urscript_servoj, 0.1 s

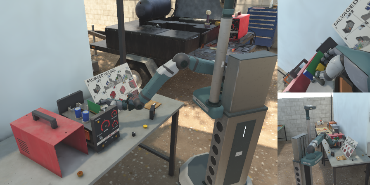R joints -84 64 77 -52 89, 105 808 179, -52 85 2, 85 52 3, 39, tips 16 20 124, 21 74 125, 4 74 125. Torso joints 568. Base. Camera -975 875 816, 86 -24 -46, -28 -96 -2
servoj([-1.4738, 1.1098, 1.3426, -0.9127, 1.5608])
rq_move(151)
set_thumb([0.016, 0.020, 0.124])
set_index([0.021, 0.074, 0.125])
set_middle([0.004, 0.074, 0.125])
set_torso([0.568])
set_base([0.000, 0.000, 0.0000])

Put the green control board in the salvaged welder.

servoj([-1.4625, 1.0559, 1.4041, -0.9034, 1.5199])
rq_move(137)
set_thumb([0.015, 0.016, 0.124])
set_index([0.021, 0.075, 0.126])
set_middle([0.004, 0.074, 0.126])
set_base([0.000, 0.000, 0.0006])
